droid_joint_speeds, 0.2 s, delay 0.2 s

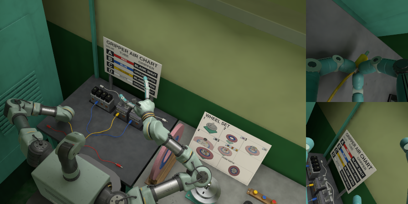R joints 97 41 -55 129 -140 64 -61, 484 -17 590, 66 75 -7, 75 -64 13, 142, tips 0 -82 147, 71 41 147, -71 41 147. L joints 66 70 -97 113 63 -101 -28, 444 516 52, 31 56 -76, 34 68 64, 8, tips 0 11 131, 11 -5 132, -11 -5 132. Torso joints 395. Base. Camera -321 -472 1637, 58 27 -77, 52 -85 9

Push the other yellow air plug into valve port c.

[0.00, 0.00, 0.00, 0.00, 0.00, 0.00, 0.00, 0.00, 0.000, 0.000, 0.000, 0.000, 0.000, 0.000, 0.000, 0.000, 0.000, 0.00, -0.09, -0.03, 0.02, -0.56, 0.54, -0.71, 1.00, 0.000, 0.000, 0.000, 0.000, 0.000, 0.000, 0.000, 0.000, 0.000, 0.000, 0.000, 0.000, 0.00]
